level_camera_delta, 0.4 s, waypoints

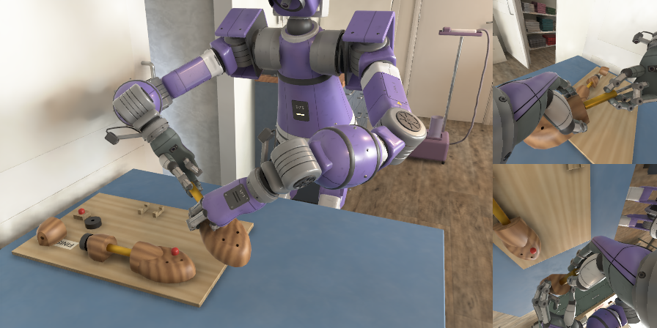R -122 393 754, 53 35 -77, 33 75 57, 9, tips 15 32 124, 24 56 125, 6 58 125, -10 41 57. L -73 420 686, -29 74 60, 86 -8 51, 56, tips 16 -11 124, 24 -81 125, 7 -82 125, -10 -43 55. Base. Camera 559, 0 41 91, 100 1 0

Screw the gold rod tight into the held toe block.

R500501500551534424491t503520493i498490496m499490495r500500500 L501499501500500500485t507444477i496532492m498529491r500501501 B500500500
